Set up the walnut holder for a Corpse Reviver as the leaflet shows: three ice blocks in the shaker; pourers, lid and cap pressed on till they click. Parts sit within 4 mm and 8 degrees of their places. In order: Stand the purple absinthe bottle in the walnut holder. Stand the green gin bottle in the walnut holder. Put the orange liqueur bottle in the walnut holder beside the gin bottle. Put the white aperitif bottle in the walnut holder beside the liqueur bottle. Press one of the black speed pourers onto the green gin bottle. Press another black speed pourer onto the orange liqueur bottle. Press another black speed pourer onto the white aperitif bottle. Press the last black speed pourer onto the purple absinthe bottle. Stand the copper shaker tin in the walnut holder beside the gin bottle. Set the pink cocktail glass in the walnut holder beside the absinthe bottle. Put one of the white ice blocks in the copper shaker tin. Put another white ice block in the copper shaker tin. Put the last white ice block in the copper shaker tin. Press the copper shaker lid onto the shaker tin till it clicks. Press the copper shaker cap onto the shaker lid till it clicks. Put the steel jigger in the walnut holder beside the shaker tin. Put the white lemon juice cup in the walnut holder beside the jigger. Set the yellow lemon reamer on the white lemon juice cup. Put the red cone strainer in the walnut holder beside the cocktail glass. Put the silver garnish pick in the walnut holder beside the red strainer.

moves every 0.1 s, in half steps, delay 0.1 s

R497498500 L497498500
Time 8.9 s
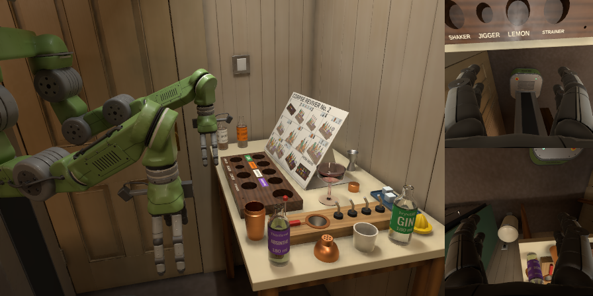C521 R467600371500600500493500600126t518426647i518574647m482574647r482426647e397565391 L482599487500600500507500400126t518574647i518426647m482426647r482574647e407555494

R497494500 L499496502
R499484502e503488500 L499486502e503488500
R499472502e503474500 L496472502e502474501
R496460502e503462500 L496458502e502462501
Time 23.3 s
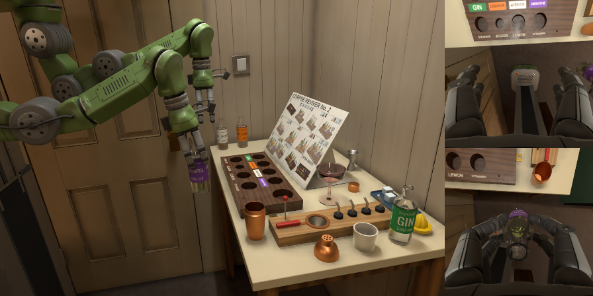C521 R474577426520598503521499402031t519476646i518523645m482525646r482473646e389538407 L482562487500600500507500400126t518574647i518426647m482426647r482574647e407517494

R412554519502502504500
R442548512
R468530508
R486512504
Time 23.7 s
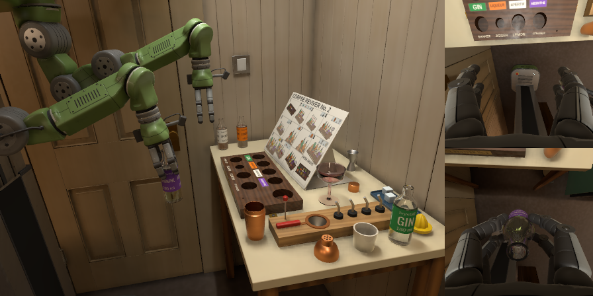C521 R455587430518598503520500402031t519476646i518523645m482525646r482473646e373543404 L481562487500600500507500400126t518574647i518426647m482426647r482574647e407517494

hold
R497498500
hold
hold
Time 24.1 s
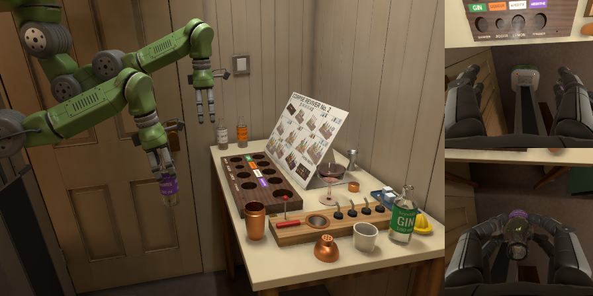C521 R454589431517598503520500402031t519476646i518523645m482525646r482473646e371543404 L482562487500600500507500400126t518574647i518426647m482426647r482574647e407517494

hold
R496498499
hold
R498498499
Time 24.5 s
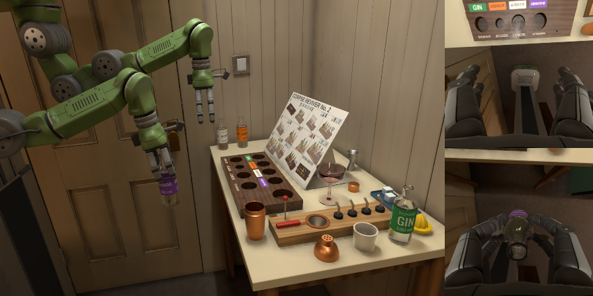C521 R453589431517598504520500402031t519476646i518523645m482525646r482473646e371543404 L482562487500600500507500400126t518574647i518426647m482426647r482574647e407517494

hold
hold
hold
B504498503
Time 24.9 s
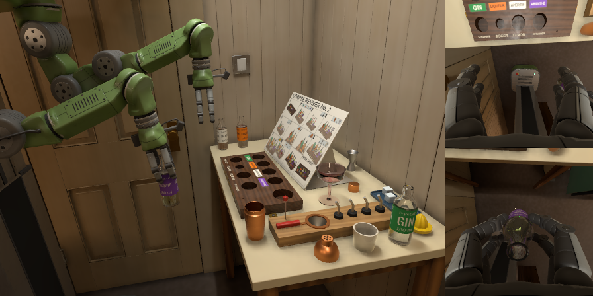C521 R454589431517598504520500402031t519476646i518523645m482525646r482473646e371543404 L482562487500600500507500400126t518574647i518426647m482426647r482574647e407517494

B511495509
Ri501480493m501477492r501524492 B519492516
B526489521
B533486526
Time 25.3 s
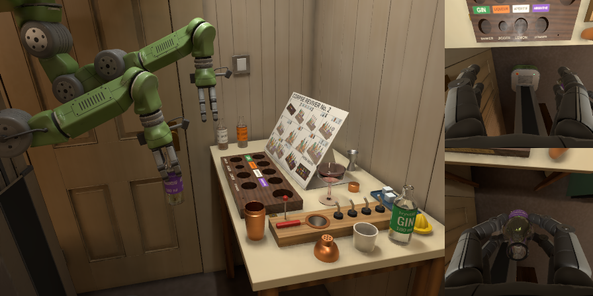C521 R461589433518598504524500403031t519476646i518523645m482525646r482473646e381544402 L486562491500600500511500401126t518574647i518426647m482426647r482574647e412517495

R504500498 B540484532
Ri501480493m501477492r501524492 B545482536
Rt499514496i501480493m501477492r501524492 B549481539
Ri501480493m501477492r501524492 B553479542
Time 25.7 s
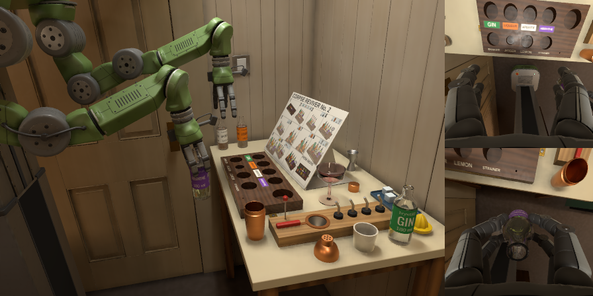C521 R482589440517598506534500406031t519476646i518523645m482525646r482473646e405544401 L502562499500600500521500402126t518574647i518426647m482426647r482574647e427517496

Ri501480493m501477492r501524492 B555479544
Rt499514495i501480493m501477492r501524492 B556478545
Ri501480493m501477492r501524492 B556479545
Ri501480493m501477492r501524492 B555479544
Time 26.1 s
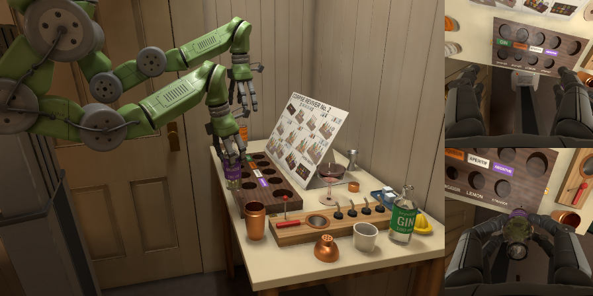C521 R507589452516598508547500411031t518476646i518523645m482525646r482473646e435543403 L518562513500600500534500406126t518574647i518426647m482426647r482574647e444517500

Ri501480493m501477492r501524492 B552480542
Ri501480493m501477492r501524492 B549480540
Ri501480493m501477492r501524492 B544482536
Ri501480493m501477492r501524492 B539484532
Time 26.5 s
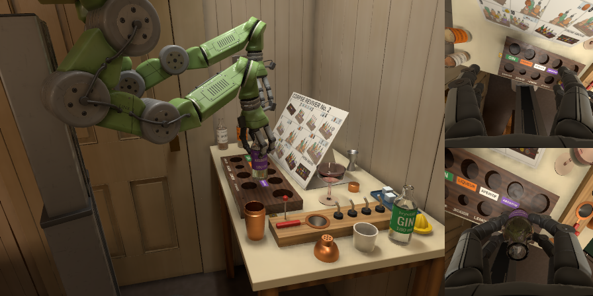C521 R528589465514598510557500418031t518476646i518523645m482525646r482473646e462543408 L532562528500600500545500411126t518574647i518426647m482426647r482574647e459517506

Ri501480493m501477492r501524492 B532487526
Ri501480493m501477492r501524492 B525489521
Ri501480493m501477492r501524492 B518492515
Ri501480493m501477492r501524492 B511496509
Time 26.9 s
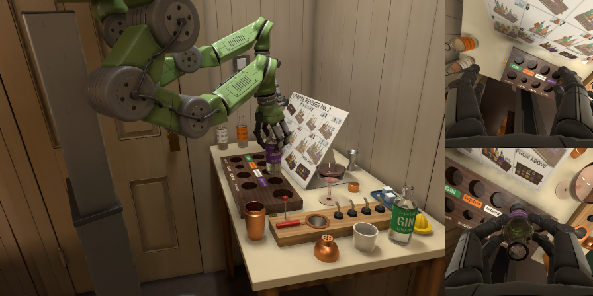C521 R538589474514598511562500422031t518476646i518523645m482525646r482473646e476543412 L538562537500600500551500414126t518574647i518426647m482426647r482574647e467517509

Ri501480493m501477492r501524492
Ri501480493m501477492r501524492
Ri501480493m501477492r501524492
Ri501480493m501477492r501524492
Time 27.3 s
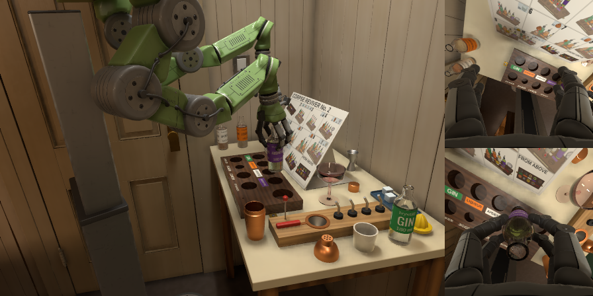C521 R538589474514598511562500422031t518476646i518523645m482525646r482473646e477543413 L537562537500600500552500414126t518574647i518426647m482426647r482574647e467517510

Ri501480493m501477492r501524492
Ri501480493m501477492r501524492
Ri501480493m501477492r501524492
Ri501480493m501477492r501524492
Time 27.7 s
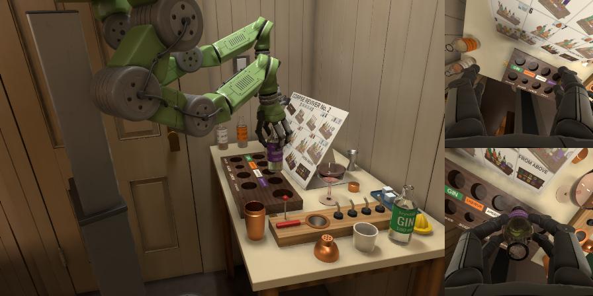C521 R538589475514598511562500422031t518476646i518523645m482525646r482473646e477543413 L538562538500600500552500414126t518574647i518426647m482426647r482574647e468517510

Ri501480493m501477492r501524492
Ri501480493m501477492r501524492
R497502497503500500500i501480493m501477492r501524492
R500518497509500502500i501480493m501477492r501524492
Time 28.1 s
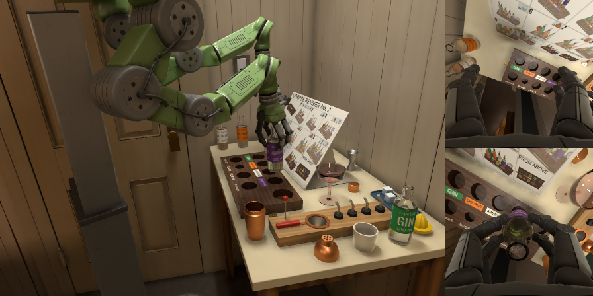C521 R538589475514598512562501422031t518476646i518523645m482525646r482473646e477544413 L538562537500600500552500414126t518574647i518426647m482426647r482574647e467517510

R502530494511502506500i501480493m501477492r501524492
R503534493512502510500i501480493m501477492r501524492
R501528493510500510500i501480493m501477492r501524492
Ri501480493m501477492r501524492
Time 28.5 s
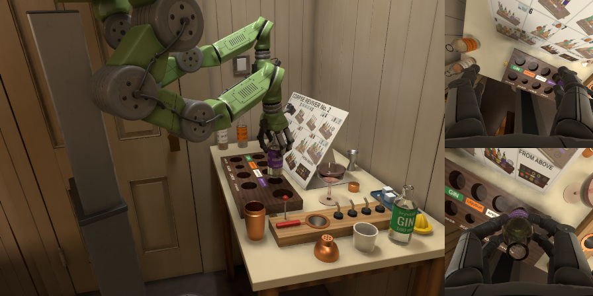C521 R539596474509598519561510422031t518476646i518523645m482525646r482473646e476546411 L538562537500600500552500414126t518574647i518426647m482426647r482574647e468517510

R497500497i501480493m501477492r501524492
Ri501480493m501477492r501524492
Ri501480493m501477492r501524492
R498500499i501480493m501477492r501524492
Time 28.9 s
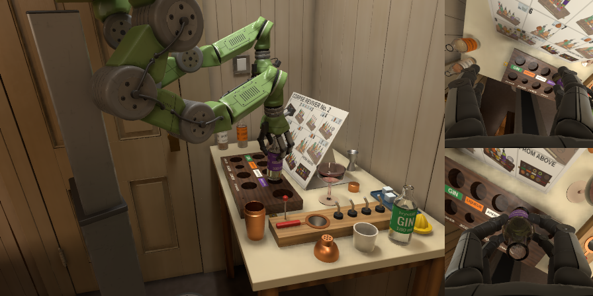C521 R539597473507598520562511422031t518476646i518523645m482525646r482473646e476547411 L538562537500600500552500414126t518574647i518426647m482426647r482574647e468517510

R501506498500500503500i501480493m501477492r501524492
R503512500i501480493m501477492r501524492
R500512500i501480493m501477492r501524492
R498508499i501480493m501477492r501524492
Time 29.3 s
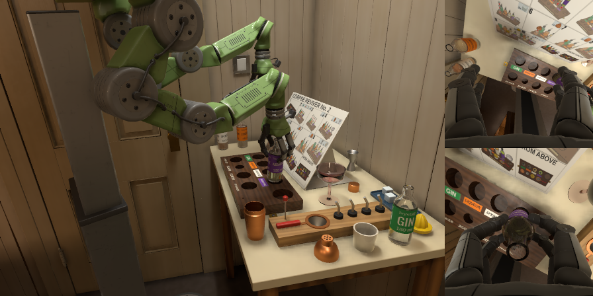C521 R539600474506598520561512422031t518476646i518523645m482525646r482473646e477547412 L538562537500600500552500414126t518574647i518426647m482426647r482574647e468517510

R501502493i501480493m501477492r501524492
R502498491498502499500i501480493m501477492r501524492
R498498499495502496500i501480493m501477492r501524492
R493498505492500494500i501480493m501477492r501524492
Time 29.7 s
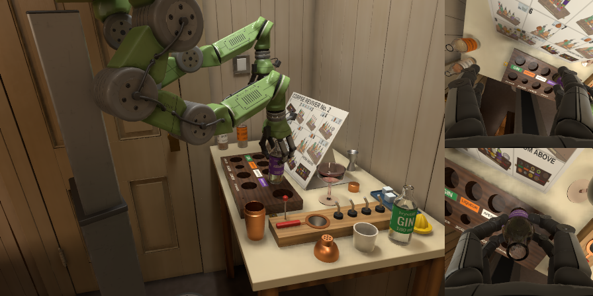C521 R540601473507598518561510421031t518476646i518523645m482525646r482473646e477548412 L538562537500600500552500414126t518574647i518426647m482426647r482574647e467517510

R490500510491500492500i501480493m501477492r501524492
R488502511491500492500i501480493m501477492r501524492
R491504508492500494500i501480493m501477492r501524492
R495508503i501480493m501477492r501524492
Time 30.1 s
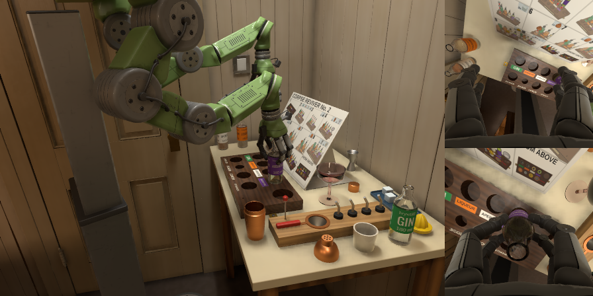C521 R539602475512599512561502421031t518476646i518523645m482525646r482473646e477548412 L538562537500600500552500414126t518574647i518426647m482426647r482574647e468517510

R496514502i501480493m501477492r501524491
R497516500i501480493m501477492r501524491
R497516497i501480493m501477492r501524492
R497514497i501480493m501477492r501524492
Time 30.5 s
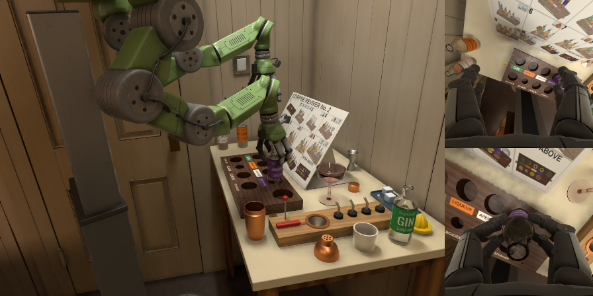C521 R538606475512599511561501421031t518476646i518523645m482525646r482473646e477549412 L538562537500600500552500414126t518574647i518426647m482426647r482574647e467517510

R498508499i501480493m501477492r501524492
R498502499i501480493m501477492r501524491
Ri501480493m501477492r501524491
Ri501480493m501477492r501524492
Ri501480493m501477492r501524492
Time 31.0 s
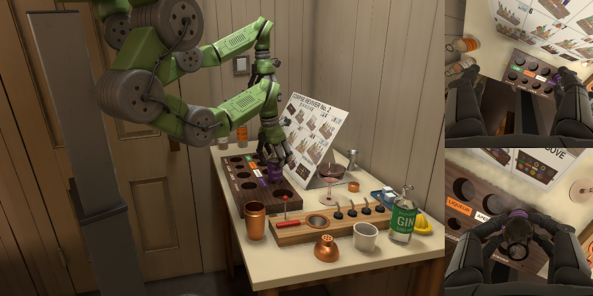C521 R538607475512599511561501421031t518476646i518523645m482525646r482474646e477550412 L538562537500600500552500414126t518574647i518426647m482426647r482574647e467517510

Ri501480493m501477492r501524492
R498500499t500509498i501488497m501486496r501515496 L496502505t500495500i500505500m500505500r500495500
Rt500501500i500498500m500497500r500503500e503498503 L489508520t500490500i500510500m500510500r500490500e500516510
Rt500499500i500501500m500501500r500499500e502496501 L480520541501496498500t500488500i500512500m500512500r500488500e492530517
R497500497500502500500t500499500i500501500m500502500r500499500 L470532566504488495500t500490500i500511500m500511500r500489500
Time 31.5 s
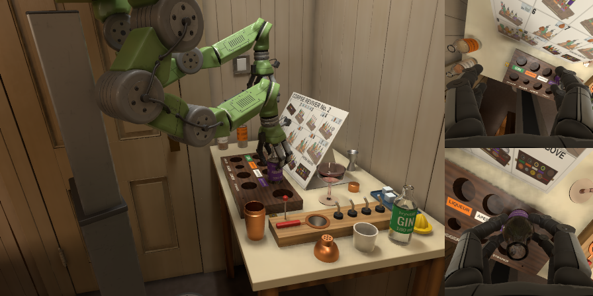C521 R538607475512599511561501421034t519474646i518524646m482526646r482472647e477549412 L536564542500600500552500415114t518565647i518435647m482435647r482565647e467520512

Rt500499500i500502500m500502500r500499500 L461542584505484491500t500493500i500511500m500511500r500489500
R497500500500502500500t500498500i500502500m500502500r500498500 L456548596506482489500t500494500i500511500m500511500r500489500
R497494500t500492500i500509500m500508500r500493500 L454552599508480491500t500495500i500511500m500511500r500489500
R498476499t500488500i500514500m500510500r500489500 L454552602510478490500t500494500i500511500m500511500r500489500
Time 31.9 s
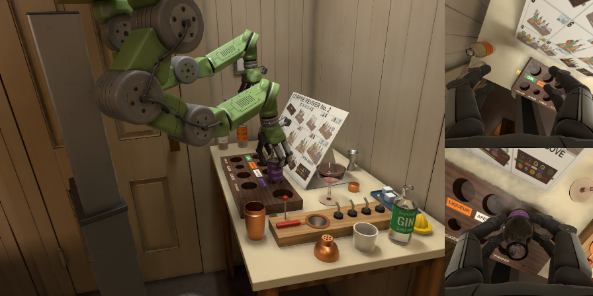C521 R538607475512599511560501420040t519471647i518527646m482529646r482469647e477549412 L527575562506600504563499423092t518556647i518448647m482448647r482552647e460530518

R498456499500498500500t500496500i500507500m500503500r500497500 L455550600510478490500t500493500i500511500m500511500r500489500
R498440499t500495500i500507500m500505500r500495500 L457546594509480492500t500492500i500511500m500511500r500489500
R506428499r500499500 L463542581508486493500t500492500i500505500m500505500r500495500
R521416499i500502501 L473530558505492497500t500491500i500505500m500505500r500495500
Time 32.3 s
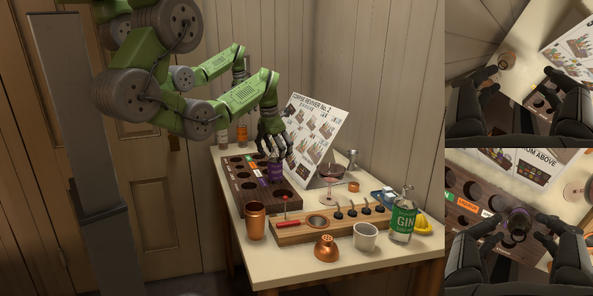C521 R538597475512599511561501421056t519464647i518536646m482535646r482463647e477546413 L520584580511599511573500431074t518549647i518459647m482459647r482541647e457536523

R542416498500500500500 L484518536504496498500t500491500
R572430494 L493506515t500496499i500512498m500512498r500488498
R594452479 Lt500500499i500501500m500501500r500499500
R605472459 Lt500498500
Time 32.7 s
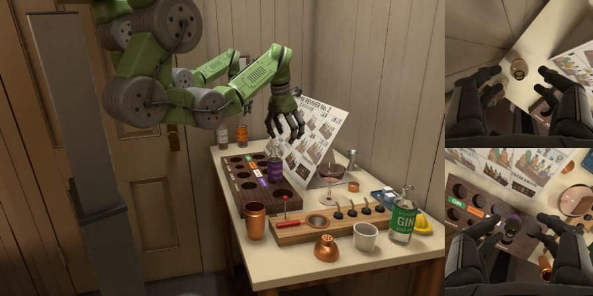C521 R550581475512599512561502421060t519462646i518538647m482538646r482463647e484541418 L517588588512598513575500433058t518540646i518466646m482466646r482534646e455538526

R601486438
R588492417500500497500
R575494401
R564496392
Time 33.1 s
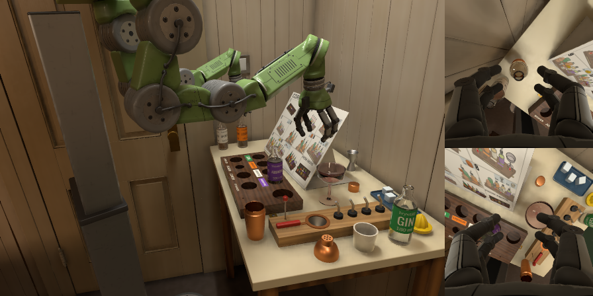C521 R571578461512599512561502421060t519462646i518538647m482538646r482463647e496538420 L517588587512598513575500433060t518538647i518463647m482463647r482537647e455538525

R558498390
R559500388
R558504390497498497500
R558502390
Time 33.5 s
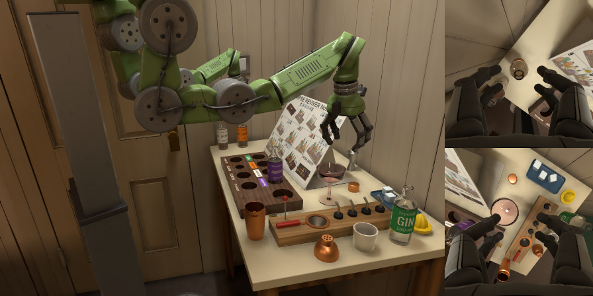C521 R586578434513599512562501421060t519462646i518538647m482538646r482463647e505537413 L517588587512598513575500433060t518538647i518462647m482462647r482538647e455538526

R557504392
R554506389
R550512391
R545526400
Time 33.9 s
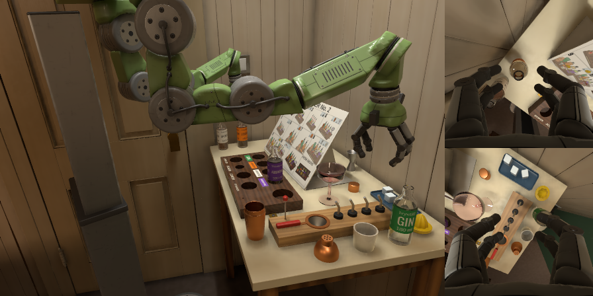C521 R597580414513599511562501421060t519462646i518538647m482538646r482463647e512536408 L517588587512598513575500433060t518538647i518462647m482462647r482538647e455538525

R535536418
R522536444
R511528468
R502514488 L496500502
